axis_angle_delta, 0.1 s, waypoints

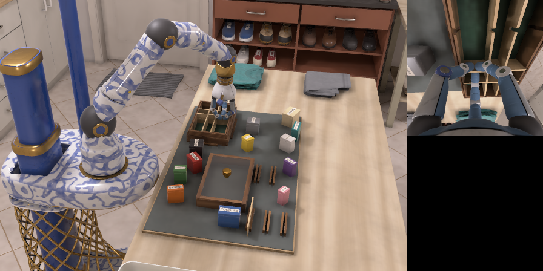R 399 363 62, -3 4 -100, -86 51 5, 8, tips 0 -11 145, 9 4 145, -13 7 147. Base. Camera 640 -1230 1038, -16 82 -55, 98 20 0

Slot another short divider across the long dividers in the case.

position: 0.0 0.0 0.1; gripper: 1.6; thumb: 0.0 -0.5 0.1; index: 0.5 0.4 0.1; middle: -0.2 0.1 0.0
base: 0.0 0.0 0.0
